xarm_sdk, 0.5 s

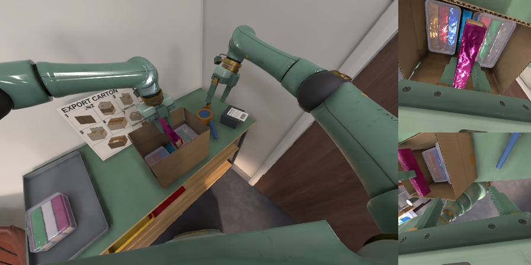R 575 -135 300, -23 37 -90, 51 -74 -43, 90. L 492 77 248, -8 -13 -99, 55 -83 6, 30. Base. Head -7 50. Camera 128 -9 634, 64 -8 -77, -12 -99 0
right.set_servo_cartesian([574.6, -135.0, 299.6, -154.3, -1.0, 34.0])
right.set_gripper_position(695)
left.set_servo_cartesian([492.3, 77.1, 248.3, 176.3, 7.7, 33.0])
left.set_gripper_position(231)
base.move(0.0, 0.0, 0.0)
head.move(-6.9, 50.0)

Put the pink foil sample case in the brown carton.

right.set_servo_cartesian([574.7, -134.9, 299.7, -154.3, -0.9, 34.0])
left.set_servo_cartesian([489.9, 79.0, 146.6, 169.7, 7.6, 31.5])
left.set_gripper_position(210)
base.move(0.0, 0.1, 0.0)
head.move(-6.8, 50.0)
